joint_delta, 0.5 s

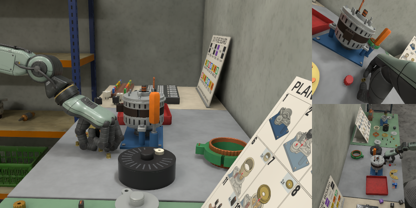R joints 32 -9 88 -7 -39 11, 454 -228 -2, 4 -3 -100, 78 -62 5, 8, tips 22 35 129, 24 73 131, 8 52 79, -13 50 71. Torso joints 817. Base. Camera 238 -950 323, 45 86 -25, 89 -46 2

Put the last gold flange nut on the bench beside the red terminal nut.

R500495524503481496503t500498500i500503500m500500510r500498508
